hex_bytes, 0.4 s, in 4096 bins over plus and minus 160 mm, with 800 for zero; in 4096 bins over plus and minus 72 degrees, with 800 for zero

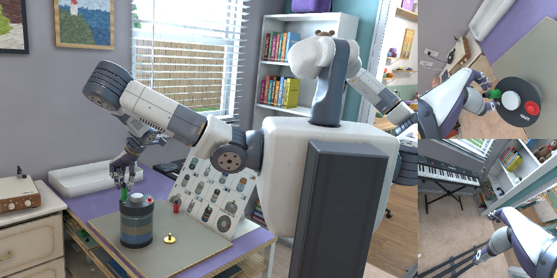R 495 220 1347, 0 100 0, 4 0 100, 96, tips 15 -12 123, 21 106 124, 4 106 125, -13 107 122, -28 104 102. L -269 488 1099, -1 96 -28, 72 -19 -66, 35, tips 15 -22 125, 24 -72 125, 7 -72 125, -10 -40 66, -21 -39 60. Camera 710, 2 26 97, 100 -7 0

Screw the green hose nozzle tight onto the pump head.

8028018008008008000008008008008008008008008008008008008008008008007EC7FD7FE6E99B030EA21800800800800800800800800800800800800800800800
